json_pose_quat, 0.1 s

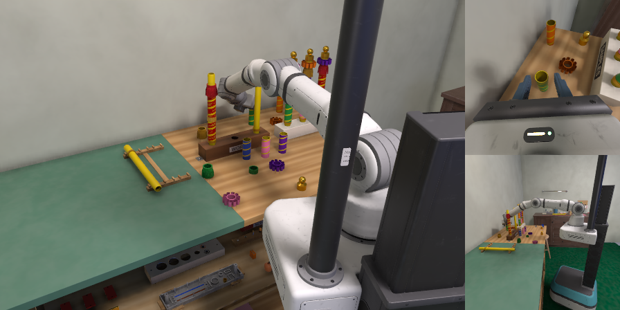R 900 105 860, 60 -51 -62, -65 -76 1, 47. Base. Camera -639 410 1547, 85 -13 -50, -14 -99 1
{"arm": {"position": [0.900, 0.105, 0.860], "rotation": [0.153, 0.845, -0.308, 0.410], "gripper": 0.047}, "base": [0.000, 0.000, 0.000]}

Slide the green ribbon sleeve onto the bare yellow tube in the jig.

{"arm": {"position": [0.907, 0.099, 0.843], "rotation": [0.152, 0.844, -0.308, 0.411]}}
